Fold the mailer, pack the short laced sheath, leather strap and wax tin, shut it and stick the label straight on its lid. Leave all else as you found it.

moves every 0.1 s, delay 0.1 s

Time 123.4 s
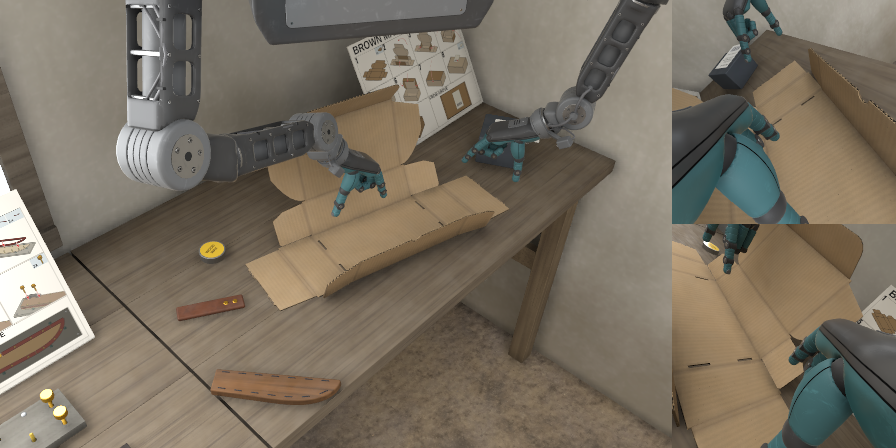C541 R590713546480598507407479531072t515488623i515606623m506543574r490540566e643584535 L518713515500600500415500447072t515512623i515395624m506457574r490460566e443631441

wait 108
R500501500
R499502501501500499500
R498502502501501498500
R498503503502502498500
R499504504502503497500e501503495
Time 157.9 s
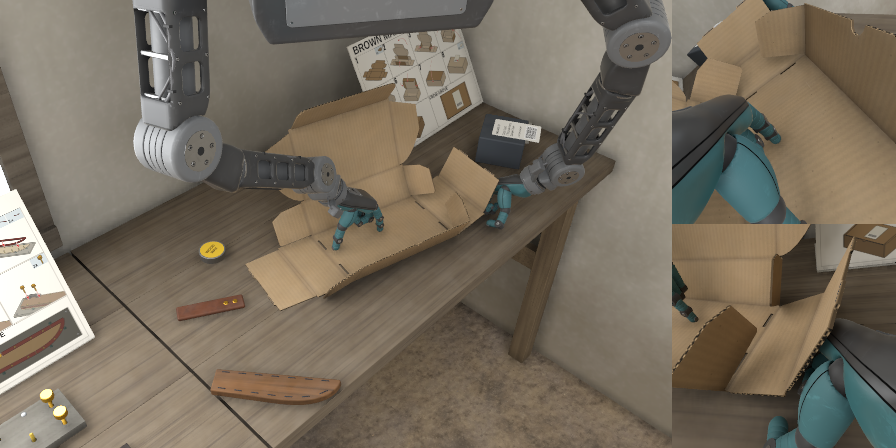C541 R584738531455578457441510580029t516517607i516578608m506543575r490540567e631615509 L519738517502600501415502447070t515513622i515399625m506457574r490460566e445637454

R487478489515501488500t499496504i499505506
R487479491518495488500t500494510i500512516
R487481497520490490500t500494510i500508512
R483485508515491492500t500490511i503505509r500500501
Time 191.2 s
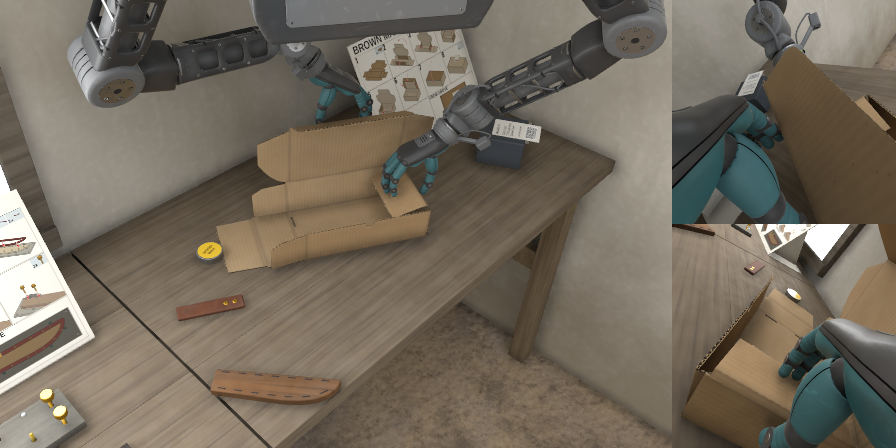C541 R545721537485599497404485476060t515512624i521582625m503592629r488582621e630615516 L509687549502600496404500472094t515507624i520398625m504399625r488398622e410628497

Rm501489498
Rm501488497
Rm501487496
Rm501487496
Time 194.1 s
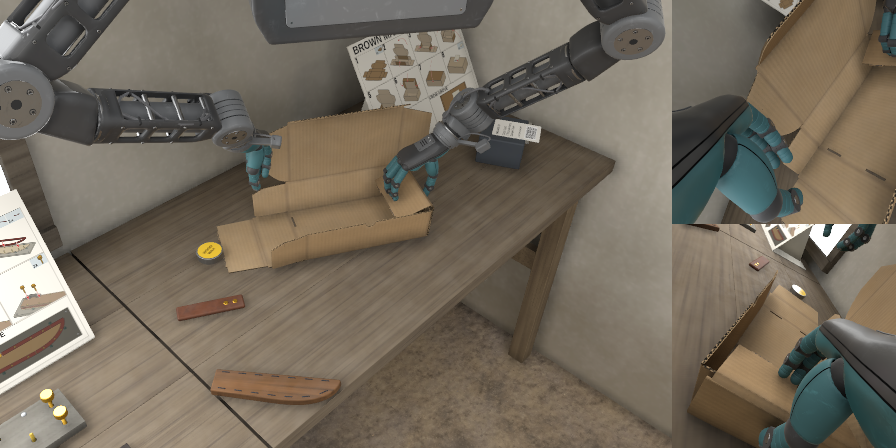C541 R546723537488599497404487475056t515512624i521582625m504583625r488582621e630616516 L471694507500600500486500401033t515476624i521429625m504427625r488427622e403606431

Rm500498500 L550527494500484500500e571526487
L549525500500487500500e564523497
Rm500497500 L549523503500489500500e559521505
L549522503500490500500e552519512
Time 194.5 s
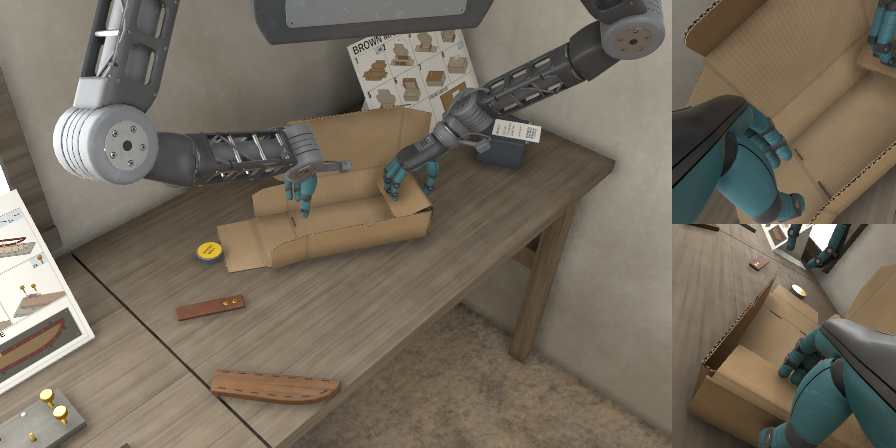C541 R546723537488599497404487475056t515512624i521582625m504583625r488582621e630616516 L493706504500600500512500401036t515479624i521428625m504427626r488427622e434618424

L534516502500493500500e532514513
L514506501500497500500e511506508
hold
hold
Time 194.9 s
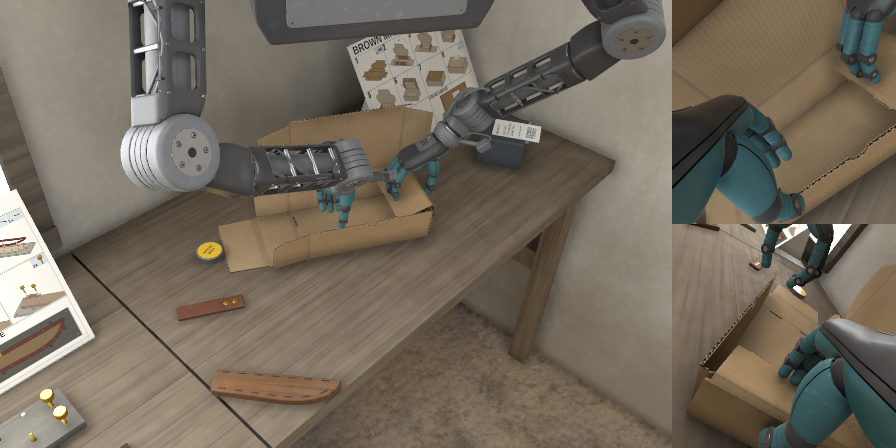C541 R546723537488599497404488475055t515512624i521582625m504582625r488582621e630616516 L507712505500600501522501402036t515479624i521427625m504427626r488427622e449624429

Rm499499500
hold
hold
L500501501
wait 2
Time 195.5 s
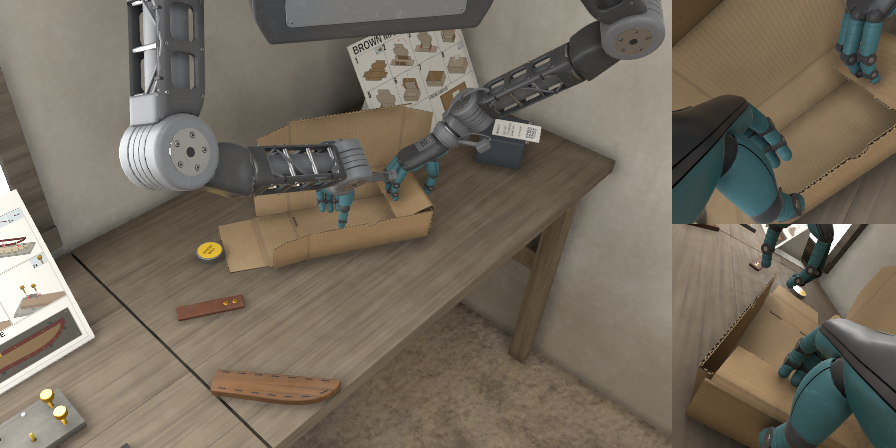C541 R546723537488599497404487475055t515511624i521582625m503581625r488582621e630616516 L507713505500600500522500402036t515479624i521427625m504427626r488427622e448624429

Rm501500500
hold
R500501500500500499500t500502500i500499500m501499500r500494500
R500504499501500496500t501508500i500496500m500497500
R499507498502499493500
R499508498502499492500
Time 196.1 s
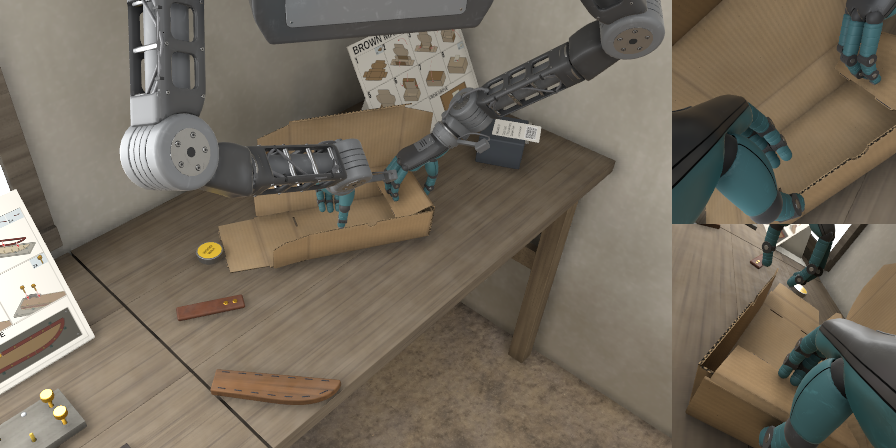C541 R546724537490599498404490475053t515514624i521581625m504581625r488578621e629616516 L507713505500600500522500402036t515479624i521427625m504427626r488427622e449624429

R499508499502500493500t500506499i500496499m500496499r500497500
R500509499501500496500t500506499m500496499r500496500
R500510499i500497500m500496500
R501510500t500505500r500498500
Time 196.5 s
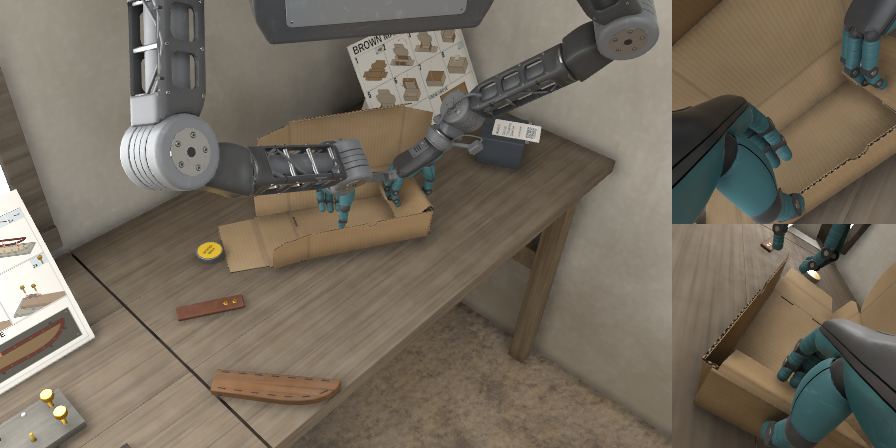C541 R546727537499600500403500475044t515518624i521576625m504578624r488574621e628617518 L507713505500600500522500402036t515479624i521427625m504427626r488427622e449624429

R502510500t500506500i500498501
R502510500t500506500i500497500m500498500
R503511500t500506499i500496499m500497500
R503511500
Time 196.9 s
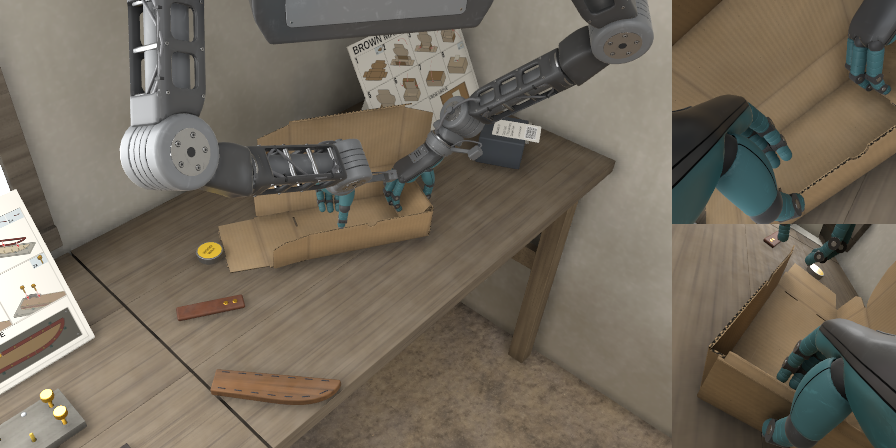C541 R547730537499600500403499474041t515520624i521575625m504576625r488573621e626619518 L507713505500600500522500402036t515479624i521427625m504427626r488427622e449624429

R504511500i500498500
R504509500
R504507500
R505506501
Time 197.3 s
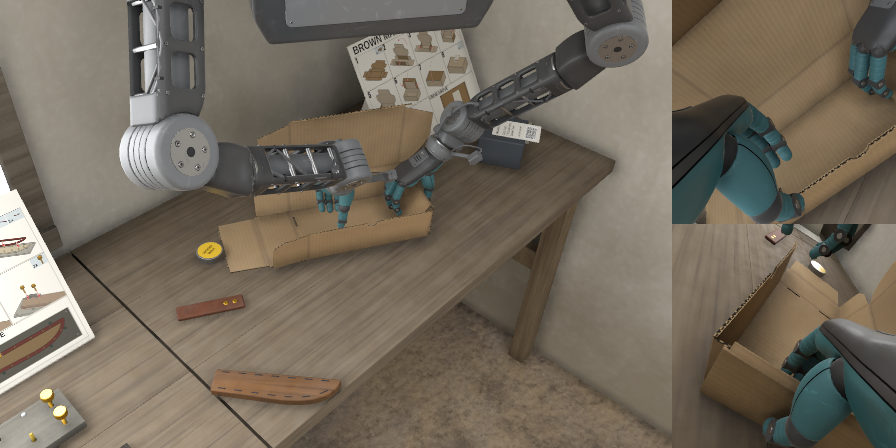C541 R547733537499600500403499474040t515521624i521575625m504575625r488574621e624620517 L507713505500600500522500402036t515479624i521427625m504427626r488427622e449624429

hold
R505506501
L501499500
R505506501
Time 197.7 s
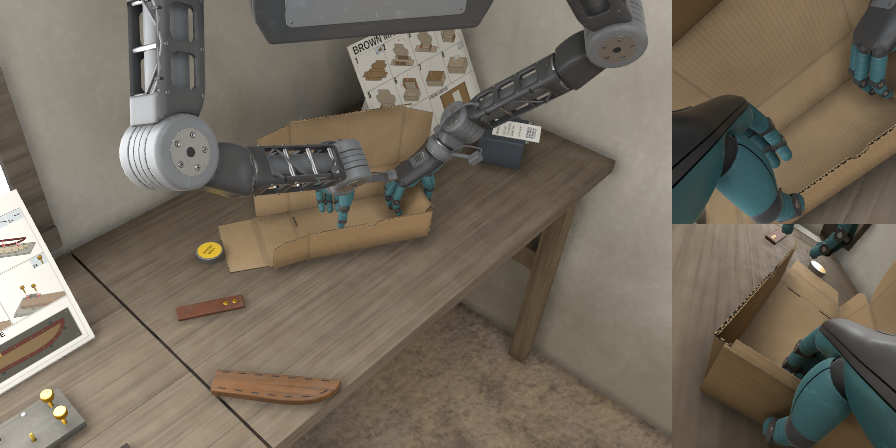C541 R547733537498600500403498474039t515521624i521575625m504575625r488574621e624620517 L507713505500600500522500402036t515479624i521427625m504427626r488427622e449624429

hold
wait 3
R505505501
R506503501
R507501501
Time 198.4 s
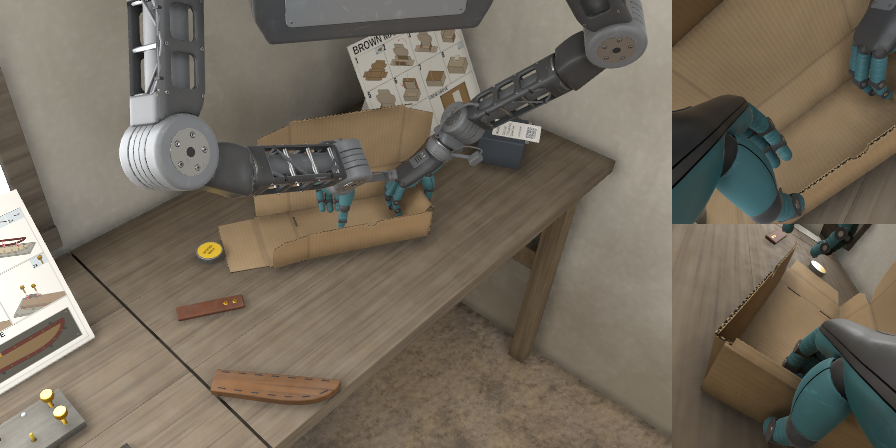C541 R547733537498600500403498474039t515521624i521575625m504576625r488574621e624620517 L507713505500600500522500402036t515479624i521427625m504427626r488427622e449624429

R505500501i500496499
R504498501t501506499i500495499
R503497501t501509499i500494499m500496500r500498500
R503497501t501511499
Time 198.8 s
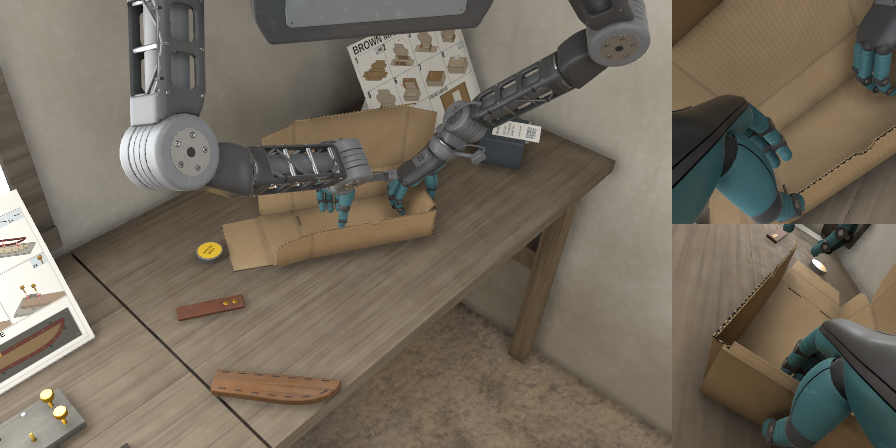C541 R549733538499600500403499474040t515520624i521575625m504575625r488574621e625619517 L507713505500600500522500402036t515479624i521427625m504427626r488427622e449624429

R501498500t500512498i500493499r500498499
Rt501514497i500493499m500495499r500497499
Rt501515497i499492499m500494499
Rt501516497i499491499
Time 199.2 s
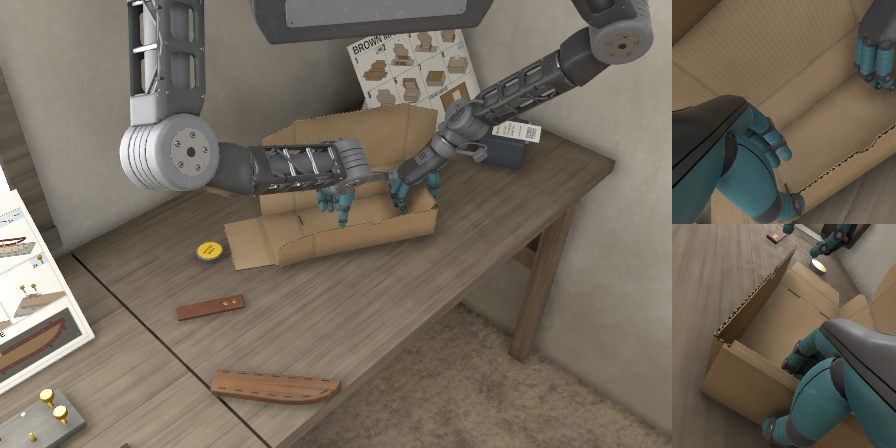C541 R550732538500600500403500474038t515521624i521573625m504574625r488573621e626619517 L507712505500600500522500402036t515479624i521427625m504427626r488427622e449624429

hold
Rt501518496i500490498m501493498r500498500
Rt501519495i500488498m501492498r500497500
L494497500500501500500t500506500i500495500m500495500r500495500
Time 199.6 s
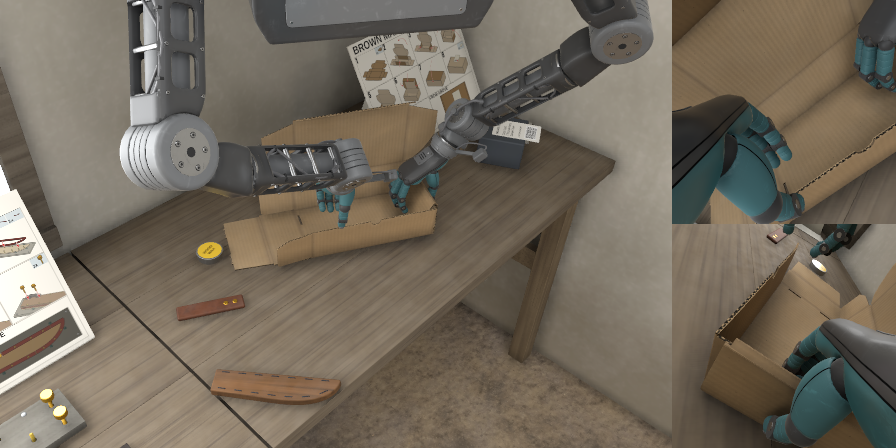C541 R550732538500600500403500474035t515523624i521573625m504573626r488572621e626619518 L507713505500600500522500402036t515479624i521427625m504427626r488427622e449624429

R500503500t501521494i500487497m500492498r500497499 L476487500500506500500
R499505500 L459478500500511500500
R498506500t501523494i499486497m500492498r500496499 L452474499500512500500
R500505500t501524493m500492498r500497500 L453473502500514500500t500503500i500497500m500497500r500497500
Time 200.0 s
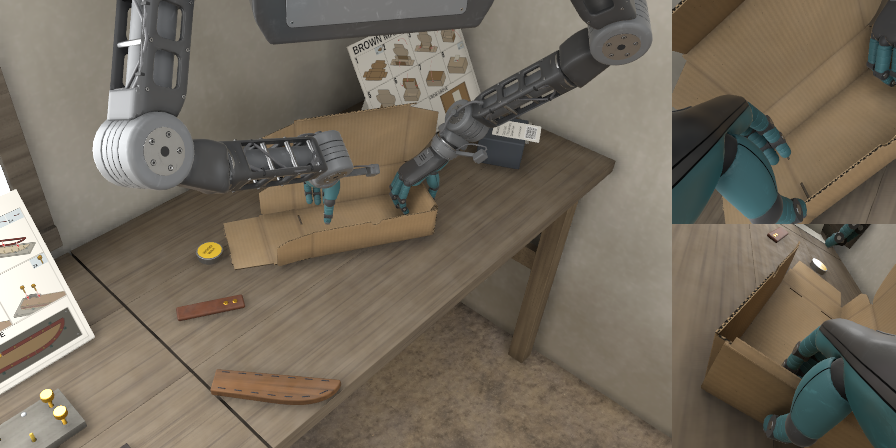C541 R549733538499600500403499474033t516524624i521571625m504572625r487570621e625619517 L498707505500600500514500401046t515484624i521423625m504422626r488422622e438621426

R501504500t501525493i499486497m500492498 L453472508500518500500e430479513
Rt502525492i500485496m500491498r501497500 L451471514500521500500t500504500i500495500m500496500r500495500e423475526
Rt502526492i500485496r501496499 L451470517500522500500e422467536
R501504501t502528491i500484496 L454470521500523500500
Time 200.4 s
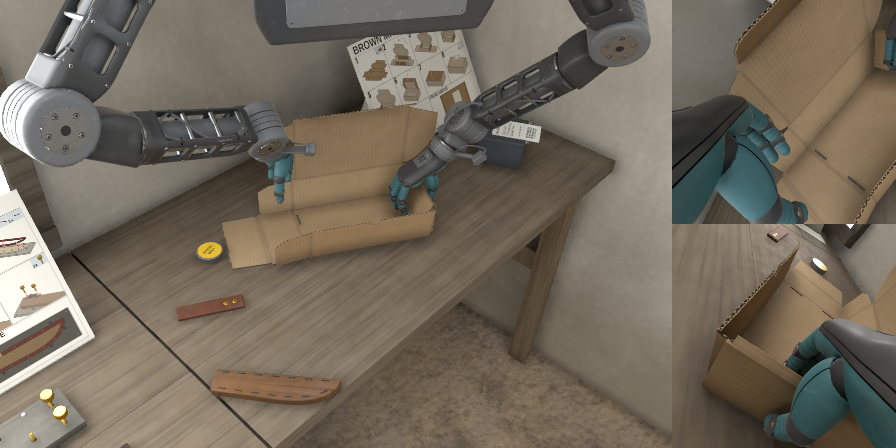C541 R549733538499600500403499474031t515525624i521570625m504571625r488569621e625620517 L477695508500600500488500401053t514487624i521419625m504419626r488419622e408611431

L461472532500525500500
Rt502529490i499484495m500491497 L470475541499526500500t501508500i500493500m500493500r500493500
Rt502530489i499483495 L481481544499524501500t501509500i500492500m500491500r500492500e473482545
Rt502531489i499482495m500490497 L491486542499522500500t500502500i500498500m500498500r500499500e489497532
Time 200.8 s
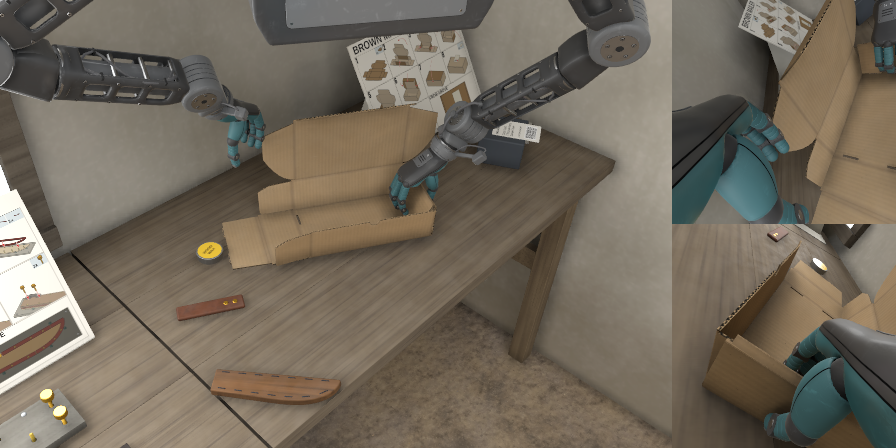C541 R549733538499600500403499474030t516525624i521570625m504571625r488569621e625620517 L460683522500600500452500412060t515490624i521415625m504416626r488415622e381595453

Rt502532488r500496499 L503491544500522500500t500510500i500490500m500490500r500490500e501516527
Ri500481494m501489496 L512494548500523500500t500512500m500488499r500488500e512533529
Rt502534487 L529499543500521499500i500490500e522544533
L543504534500518499500m500495500e529548536
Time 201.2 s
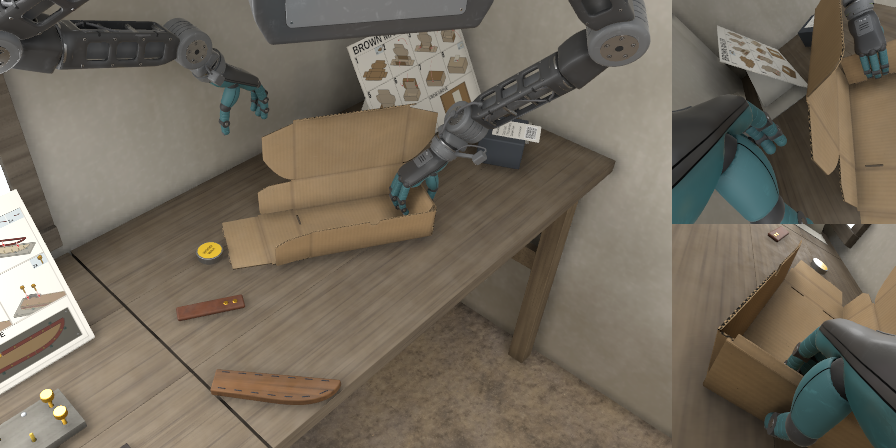C541 R550733538500600500403500474029t516526624i521569625m504570625r488569621e625620517 L460679541499600500426500433084t515503624i521404626m504404626r488403622e381601467

Rt502535485i499480493m500489496 L551508527499515500500i500498500e535545538
L552508526499514500500e537539540
Rt503536485i499478493m500488496r500495499 L551508522499513499500
L550509515498511499500
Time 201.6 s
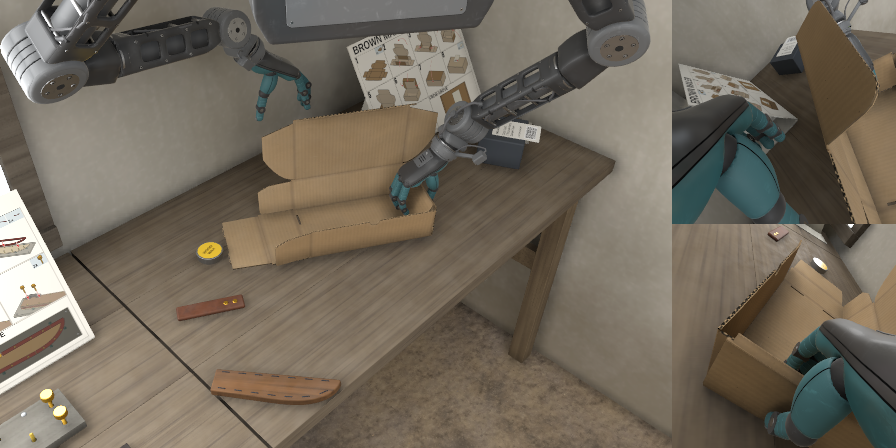C541 R550734538500600500403500474028t516527623i521569625m504570625r488569621e625620517 L481681555500600500412500453094t515507624i521399626m504399626r488399622e395620484

L549510511498510499500
L549510510498510499500
L535507507498508499500
L515502503
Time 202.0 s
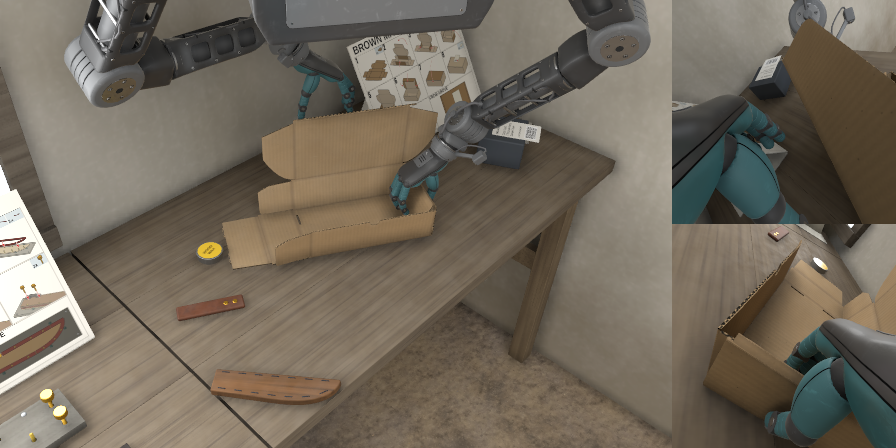C541 R550734538500600500403500474028t516527623i521569625m504570625r488568621e625620517 L503686560501600496405500469094t515508624i521399626m504399626r488399622e412629498

hold
hold
hold
hold
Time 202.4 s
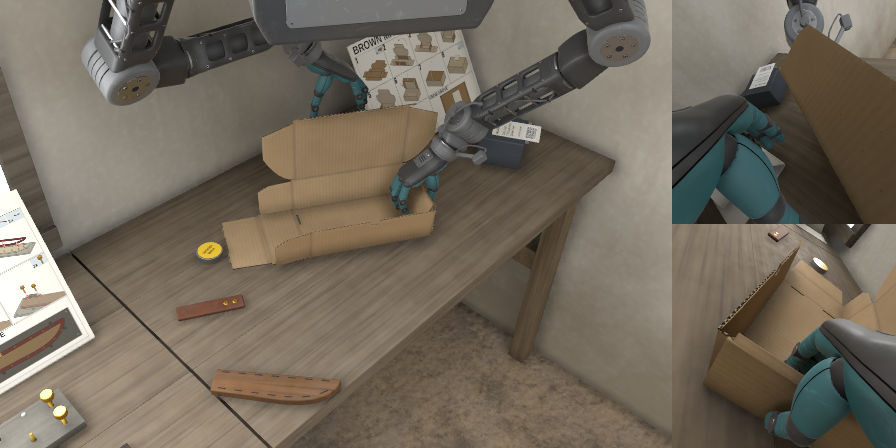C541 R550734538500600500403500474028t516527623i521569625m504570625r488568621e625620517 L507686561501600495404500472094t515507624i521399626m504399626r488399622e415630501

R499503499500501500500t501526491i499484495m500491497r500496499 L501500492
R498502499t500508498i500495499m500497499r500499500 L503500484500501500500
R498502498500501500500t500499500i500501500m500501500r500501500 L503500481
R498502498500501500500t500499500i500503500m500503500r500503500 L503500482
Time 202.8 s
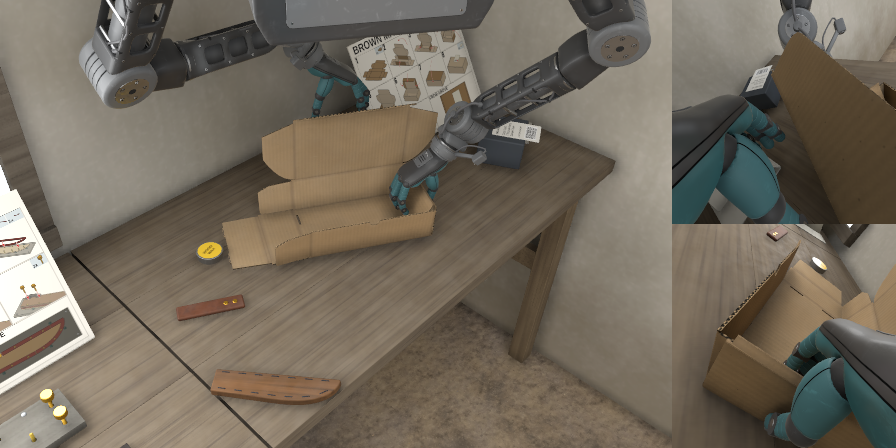C541 R549733538499600500403500475031t515524624i521569625m504570625r488569621e625620517 L508686557501600495404500472094t515507624i521399626m504399626r488399622e414630499

Ri500502500m500502500 L504501482
Rr500501500 L504502483
R500501499t500502500r500497501 L505502484
Rt501510498i500495499m500497499r500496501 L505503485
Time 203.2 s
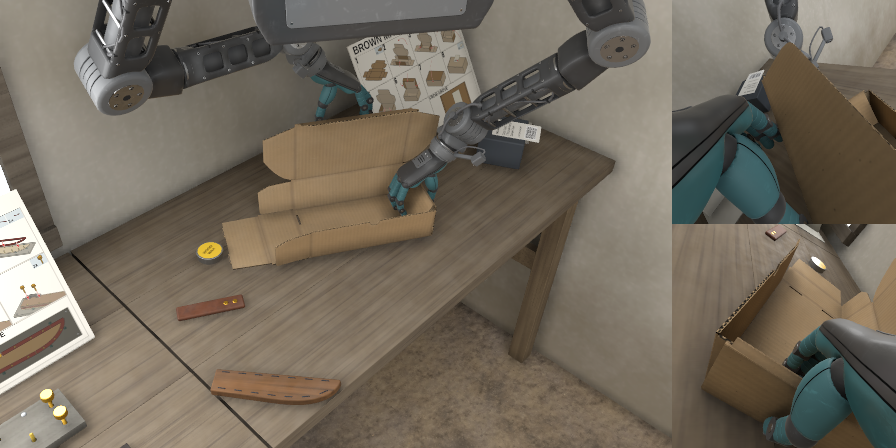C541 R549734537499600500403499476036t515521624i521572625m504573625r487571621e625620517 L510687550501600495404500472094t515507624i521399626m504399626r488399622e413631495

R501501499t502524494i499487497m500493498r500498500 L503502490
R502501500t504537486i499480494m500490497r500494498
R502501501t504536485i499479493m500490497r501492498
R503501502i500477492m500488496r501492498 L500500500
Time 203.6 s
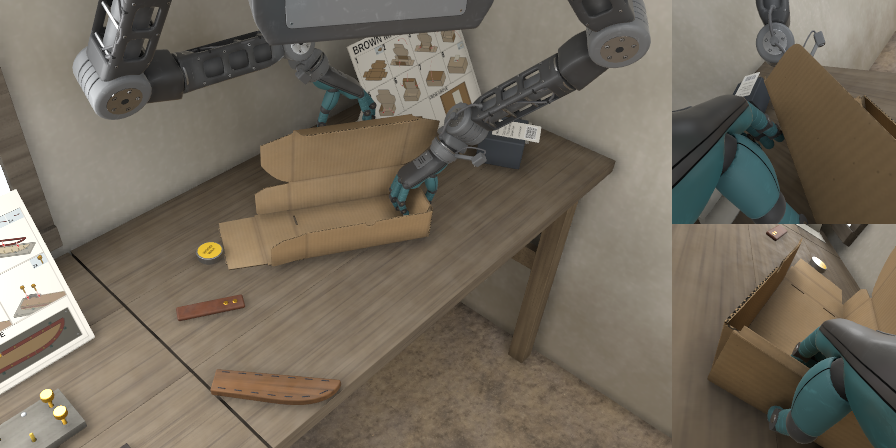C541 R549734537499600500403499476020t516534622i521568624m504569624r487568621e625620517 L511687546501600495404500472094t515507624i521399626m504399626r488399622e413631492

R503501501t503528488m500488496
R502500502t503528487i499477492m501488496r500492498
R501500501t503529487
R501500501500501500500
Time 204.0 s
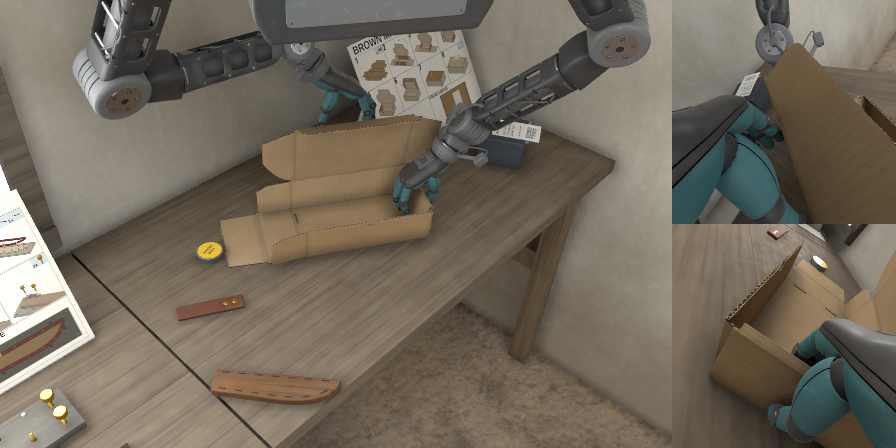C541 R550734538500600500403500476017t516534622i521566624m504566624r488565621e625620517 L511687546501600495404500472094t515507624i521399625m504399626r488399622e413631492

Li501501499
hold
R501500501
hold
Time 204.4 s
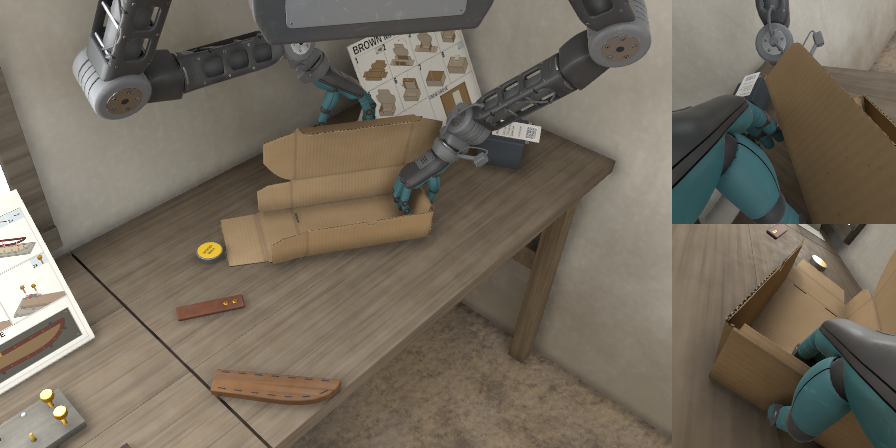C541 R551734538500600500403500476017t516534622i521565625m505566624r487565621e625620517 L511687546501600495404500472094t515507624i521399625m504399626r488399622e413631492

R501500501t502530486r501493498 Li500500501
hold
hold
R501500500
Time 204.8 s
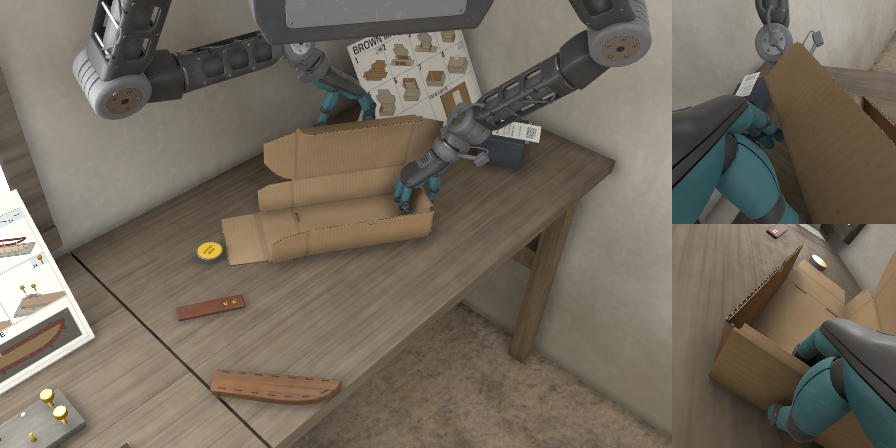C541 R551734538500600500403500476017t516534622i521565625m505566624r488565621e625620517 L511687546502600495404500472094t515507624i521399625m504399626r488399622e413631492

hold
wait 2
R501499500499500502500t502531485i500478491r500492497
R501498501499500505500
R501497501499500506500
